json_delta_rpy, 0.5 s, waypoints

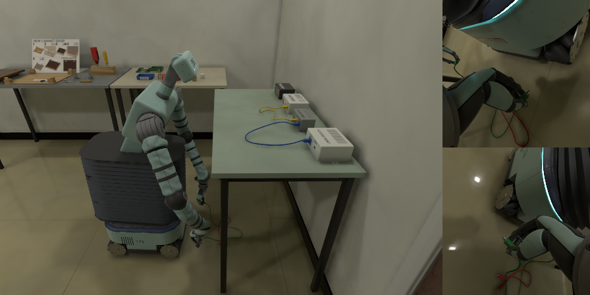R 341 -214 182, 29 13 -95, -83 54 -18, 7, tips 12 29 104, 20 49 105, 5 49 105. L 326 148 148, 19 21 -96, 35 90 27, 7, tips 13 -27 105, 20 -47 105, 5 -46 105. Base. Camera 496 -1171 1343, -3 87 -50, 100 3 0

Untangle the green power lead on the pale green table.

{"right": {"position": {"x": 11.5, "y": -22.2, "z": 0.4}, "rotation": {"roll": 0.0, "pitch": 0.4, "yaw": -0.5}, "grip": 0.00, "thumb": {"thumb_x": 0.8, "thumb_y": 11.1, "thumb_z": -3.9}, "index": {"index_x": -0.9, "index_y": -4.9, "index_z": -1.6}, "middle": {"middle_x": -0.3, "middle_y": -7.3, "middle_z": -3.4}}, "left": {"position": {"x": 0.6, "y": -1.0, "z": -0.1}, "grip": 0.00, "thumb": {"thumb_x": -1.0, "thumb_y": -13.0, "thumb_z": -4.0}, "index": {"index_x": -1.3, "index_y": 4.8, "index_z": -2.1}, "middle": {"middle_x": -1.0, "middle_y": 7.0, "middle_z": -4.0}}, "base": {"forward": 0.0, "left": -0.1, "turn_left": 0.0}}
